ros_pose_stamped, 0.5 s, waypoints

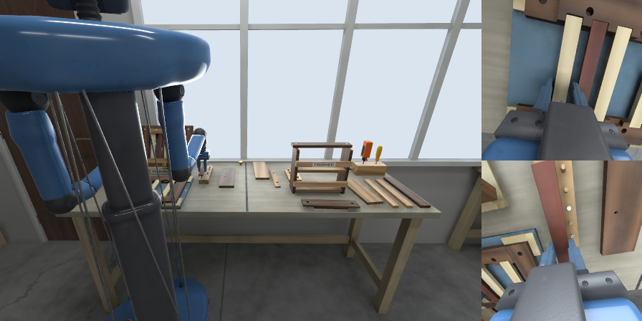R 326 -421 83, 1 -1 -100, -52 -85 0, 27. L 371 -30 39, 26 -17 -95, -53 -85 0, 37. Base. Camera -844 13 648, 79 -48 -38, -52 -85 0
right_pose: {position: {x: 0.3262, y: -0.4206, z: 0.0826}, orientation: {x: 0.962, y: -0.272, z: 0.006, w: 0.003}}
right_gripper: {position: 0.0268}
left_pose: {position: {x: 0.3705, y: -0.0296, z: 0.0391}, orientation: {x: 0.950, y: -0.270, z: 0.150, w: 0.045}}
left_gripper: {position: 0.0368}
base: {forward: 0.0000, left: 0.0000, turn_left: 0.000}

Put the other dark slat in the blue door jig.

right_pose: {position: {x: 0.3490, y: -0.4058, z: 0.1196}, orientation: {x: 0.910, y: -0.409, z: 0.065, w: 0.006}}
right_gripper: {position: 0.0000}
left_pose: {position: {x: 0.3745, y: -0.0222, z: 0.0633}, orientation: {x: 0.950, y: -0.270, z: 0.150, w: 0.046}}
left_gripper: {position: 0.0328}
base: {forward: 0.0000, left: -0.0001, turn_left: 0.000}
